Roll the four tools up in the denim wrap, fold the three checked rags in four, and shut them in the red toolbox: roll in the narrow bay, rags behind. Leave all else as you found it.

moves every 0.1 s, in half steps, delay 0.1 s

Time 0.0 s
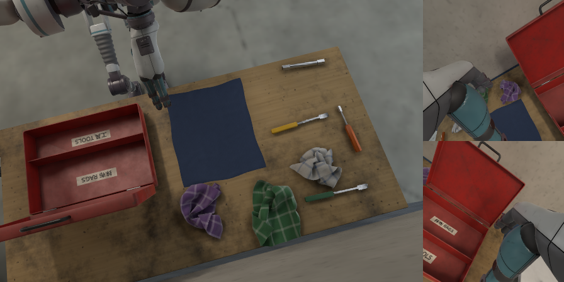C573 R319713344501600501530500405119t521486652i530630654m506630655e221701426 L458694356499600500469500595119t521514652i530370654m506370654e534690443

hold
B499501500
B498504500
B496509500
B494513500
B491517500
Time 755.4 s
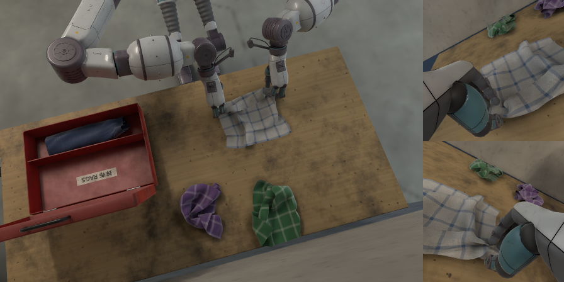C573 R502795382511599501509500400031t521533653i530584654m506584655e379723391 L554796399490599497465500594029t521467653i531419655m506417655e631755507

Rt500501500 Lt500499500
hold
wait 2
R499498502 L499498502
R498498503 L499498504
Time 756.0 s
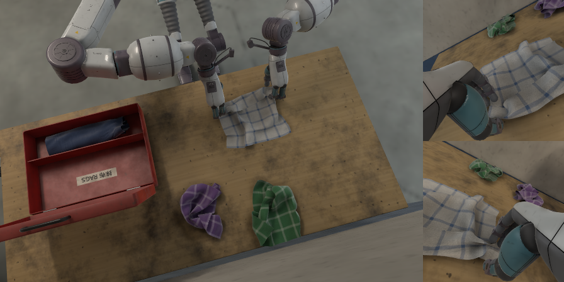C573 R502795382511599501509500400037t522530653i530587655m506587654e379723391 L554796399490599497465500594036t521470653i530413654m506414655e631755507

R498498506 L498498506
R498498506 L498498506
hold
hold
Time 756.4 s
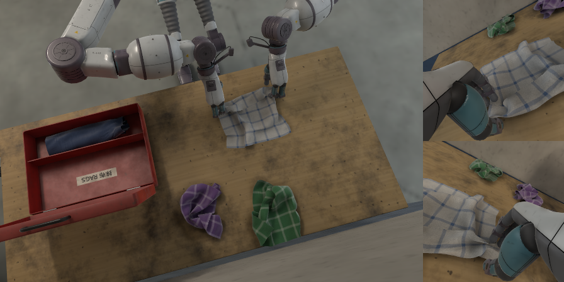C573 R501794383511599501509500400037t522530653i530587655m506587654e379723392 L554796400490599497465500594036t521470653i530413654m506414655e631755508

hold
R500494500 L500494500
R498486499 L502486501
R498474499 L503474499
R498464496e495476504 L504466498
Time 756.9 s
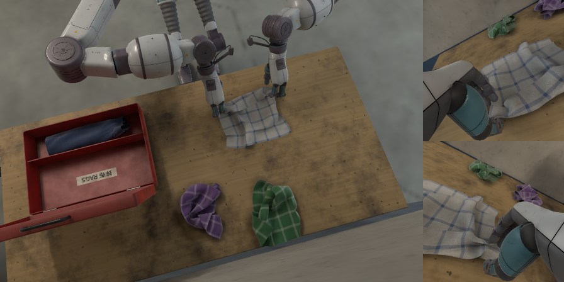C573 R501793383511599501509500400037t522530653i530587655m506587654e379723392 L554794400490599497465500594036t521470653i530413654m506414655e631755508

R499460487501500503500e501474503 L508462488
R501466477e503478502 L512464479501502498500
R508476464502502504500e513480499 L516474463502502497500
R512486455501502506500 L517484451503502495500
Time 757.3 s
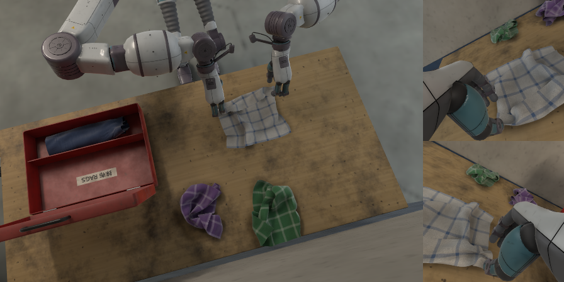C573 R501785379509600502509501400036t522530653i530587655m506587654e379717392 L556786396491600498465499594036t521470653i530413654m506414655e631752504

R514494449503502507500 L520490443505502493500
R513498446503502507500 L521492442505500493500
R511496445501502506500 L518494442503500495500e486492457
R513496446500502507500e526488494 L518494442502502494500
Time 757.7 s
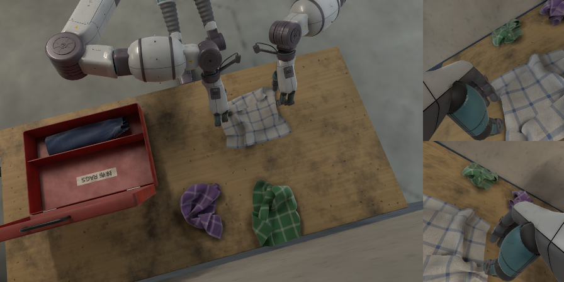C573 R504784370504600503507503400036t522530653i530587655m506587654e383716391 L560784386495600501466497594036t521470653i530413654m506414655e629752497

R515498447500502507500 L520494443502502494500
R516502448499502504500 L520498443501502496500
R516510448501502503500 L517510444502502497500
R518516449499502502500 L514516444499504497500
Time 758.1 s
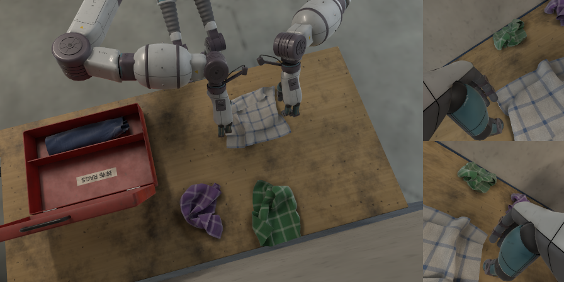C573 R507784359500600504506504400036t522530653i530587655m506587654e388715390 L564784374498600503467497594036t521470653i530413654m506414655e626750489

R516520455499502502500e526506494 L512520450499504497500
R515522464 L511520459498504499500
R511514474498502499500 L508514471
R506512485 L503510482
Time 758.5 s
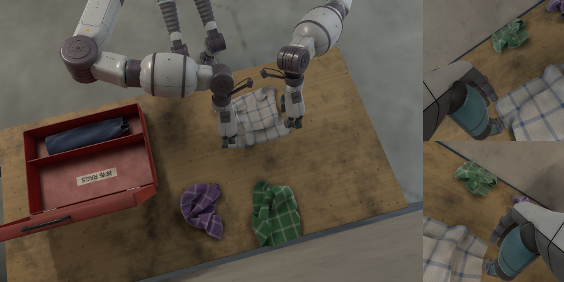C573 R510788350499600504505504400036t522530653i530587655m506587654e394717388 L567788365499600504470496595036t521470653i530413654m506414655e623752483

R503504492
R501500498 L501500498
hold
hold
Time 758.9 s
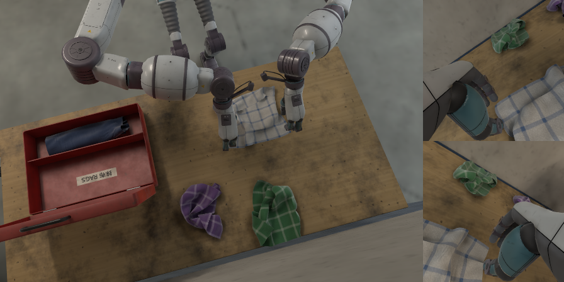C573 R511789348500600504504504400036t522530653i530587655m506587654e395718388 L567788363499600503470497595036t521470653i530413654m506414655e622752482

R502502501 L500504500
R504506501500502500500 L499506497
R506510502 L498512496
R509514501500504500500 L497516493
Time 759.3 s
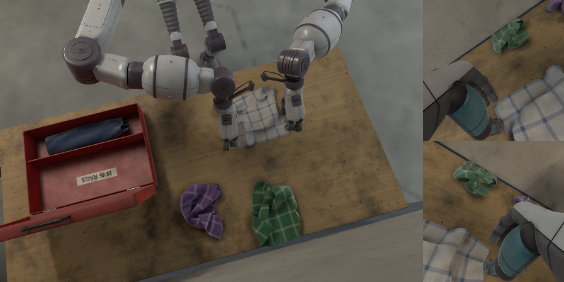C573 R511789349500600504503504400036t522530653i530587655m506587654e395719388 L567789363499600503470497595036t521470653i530413654m506414655e622753482

R511518502500504500500 L496522492
R512520504500506500500 L496524492
R511522502 L495526494
R509522501498504499500e517506497 L496524495
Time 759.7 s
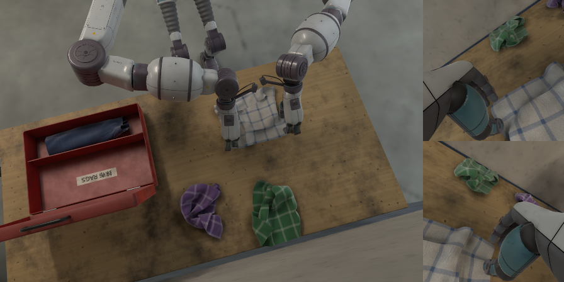C573 R513793349500600504500504400036t522530653i530587655m506587654e398721387 L566794361499600503470497595036t521470653i530413654m506414655e621755481

R504522501 L498522496e499504497
R502520501 L498520499502500501500
R500514500 L500514500
R500508500 L500508500
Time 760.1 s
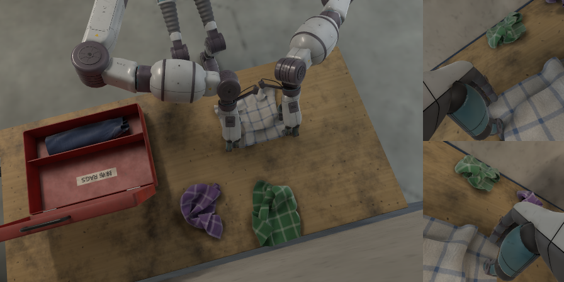C573 R514797349500600503499503400036t522530653i530587655m506587654e400722387 L566798361499600504470496595036t521470653i530413654m506414655e621756481

L500504500
L500502500
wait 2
R500502500
R498504499 L500502500
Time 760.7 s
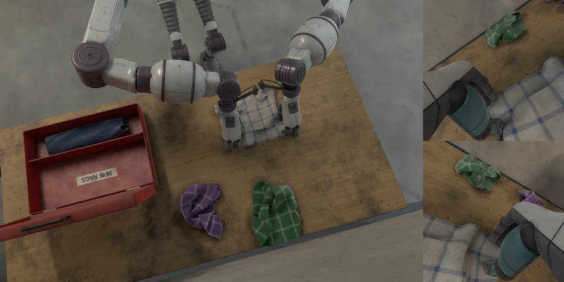C573 R514798349500600503499503400036t522530653i530587655m506587654e400723387 L566799361499600504470496595036t521470653i530413654m506414655e620757481

R498506499 L500506500
R499508497501500503500 L500510500498500499500
R501510498 L498512499
R500500500500500500500 L500500500500500500500
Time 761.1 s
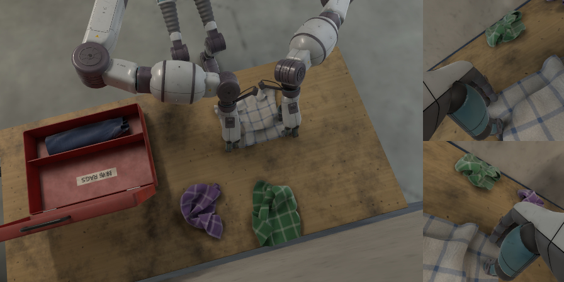C573 R514799349500600503499503400036t522530653i530587655m506587654e400724387 L566800361499600503470497595036t521470653i530413654m506414654e620757481

hold
R500498500
hold
hold
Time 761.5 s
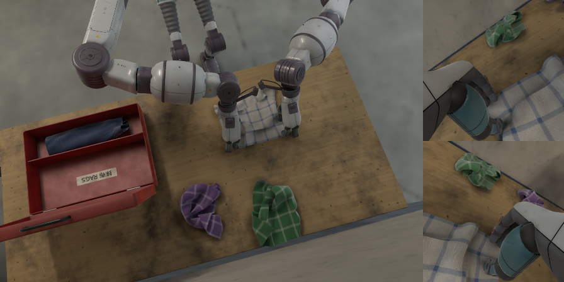C573 R514799349500600503499503400036t522530653i530586655m506587654e400724387 L566800361499600503470497595036t521470653i530414654m505414654e620757481

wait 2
R500502500 L500502500m501499500
R500504500 L500504500
R500506500 L500506500
R500508500 L500508500
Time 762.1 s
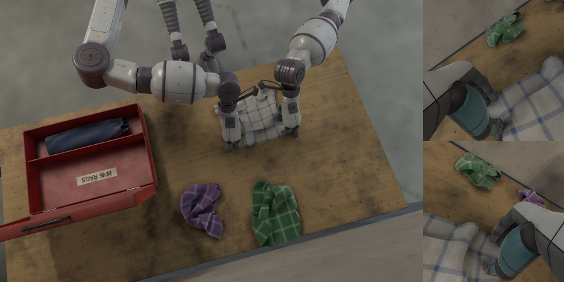C573 R514799349500600503499503400036t522530653i530586655m506587654e400724387 L566800361499600503470497595036t521470653i530414654m506414654e620757481

hold
R500508500
Li500500501m499499501
hold
Ri501500500
hold
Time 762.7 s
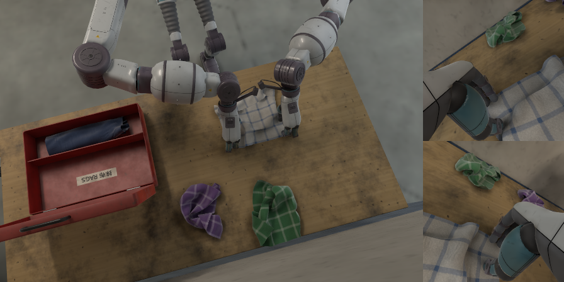C573 R514799349500600502499502400036t522530653i530586654m506587654e400724387 L566800361499600502470497595036t521470653i530414655m506414654e620758481

Li500502500m500500501
R502508501t500504500i500497500m500496500 L500508500t500496500i500505500m500504500
R502508504i500496500m500495500 L501508503i500506500m500505500
R501508506t500504500m500495500 L498508506t500496501i500507500m500505500
R500508507t500504500i500496500m500495500 L498508506t500496500i500507499m500505500
Ri500496500m500495500 L498508506t500496500i500508499m500505500
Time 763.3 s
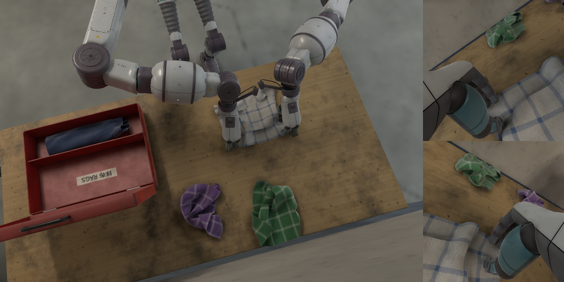C573 R514799350500600502499502400029t522533653i530583654m506582654e400724387 L566800361499600502470498595028t521467653i530418655m506418655e621758482

R501506506t500503500m500495500 L498508506t500495500i500507500m500505500
R500506507t499504500i500496500m500495500 L498506506t500496500i500505500m500505500
R500508507m500495500 L498508506t500496500i500506500m500505500
R499508504t500504500i500497500m500495500 L498508506t500495500i500507499m500505500
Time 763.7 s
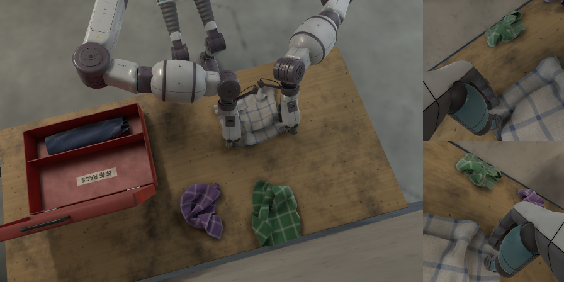C573 R514799351500600503499503400020t522537653i530579654m506576655e400725387 L565800362499600502470497595016t521462653i530425655m506425655e621758482

R501506506t500504500i500497501m500495500 L498508506t500495500i500507500m500505500
R500506507t500504500i500497501m500495500 L498508506t500495500i500507500m500505500
R500508507t500504500i500496500m500495500 L500508507t500495500i500506500m500505500
R500508507t500504500i500494500m500495500 L500508507t500495500i500508499m500505500
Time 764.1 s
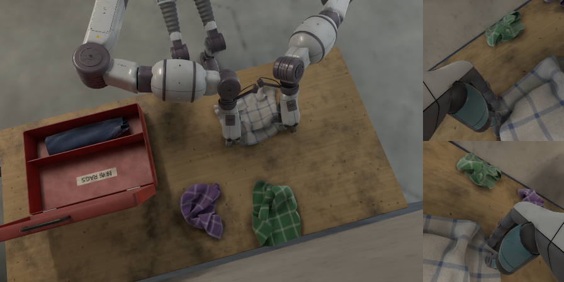C573 R514799352500600503499503400011t521542653i530575655m506570655e400725387 L565800363499600502470497595005t522457654i530432656m506431655e621758483

R500508507t500504500i500495500m500494500 L499508504t500495500m500505500
Rt500504500i500495500m500494500 L499508504t500494500m500505500
Rt500505500i500494500m500495500 Lt500496499i500504499m500501500
Rt500505500m500496499 Lt501483495i499511496m501505498
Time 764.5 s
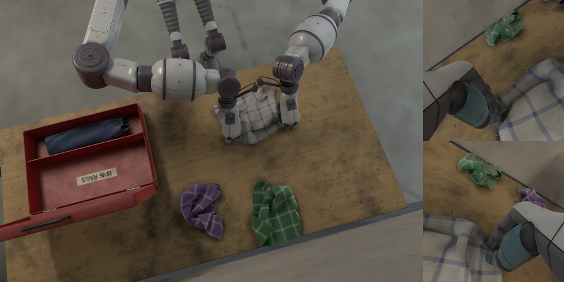C573 R514799353500600503499503400001t521546653i530569655m506564655e400725387 L564800364499600503470497595000t521454654i530437655m506436655e621758483

Rt500502500i500494500m500498499 Lt503472489i499518493m501509496
Rt500505499i500495499m500497499 Lt504465485i498522490m501511495
Rt501518494i499489496m500493497 Li500521490m501510494
R500508500t503531489i499482492m501490495
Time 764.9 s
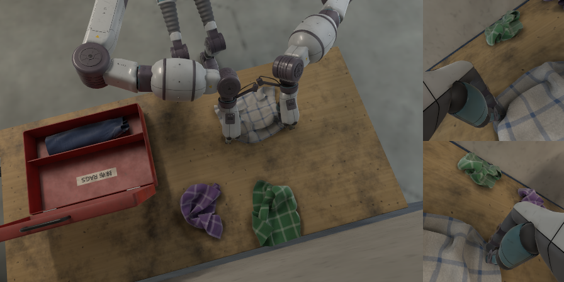C573 R514799353500600503499503400000t521544655i530565656m506563655e400725387 L564800364499600503470497595000t520452654i527440654m506438654e621758483

Rt504538484i499479490m501488493
Rm501490494
Rt504537484
hold
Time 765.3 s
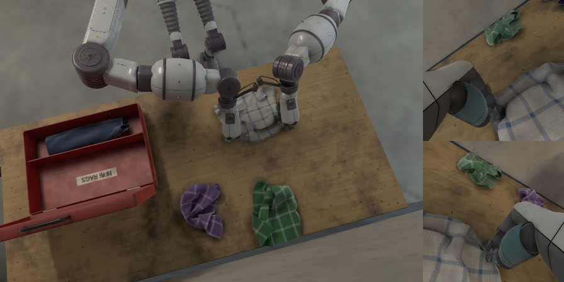C573 R514799353500600503499503400000t521547654i529564655m505557653e400725387 L564800364499600503470497595000t520451654i530440654m507437654e621758483

hold
R500504500 L501502498
R500498500 L501496498
R501486498 L501482498
R501470498 L500468500
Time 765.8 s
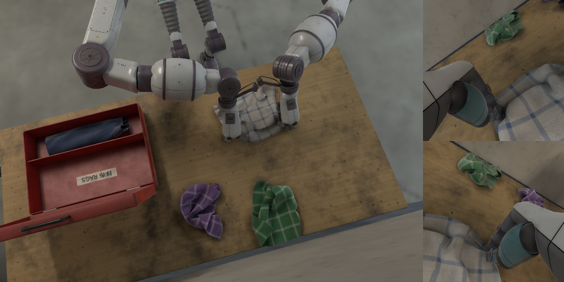C573 R514799353500600503499503400000t521548654i529564655m505557653e400724387 L565799364499600503470497595000t520451654i530440654m507437654e621758483

R498454496 L500454500
R495444494500498500500e492470504 L499444497
R493434485499494497500e481466506 L498432492499500502500
R491424477499490494500e474462509 L499424487498500503500
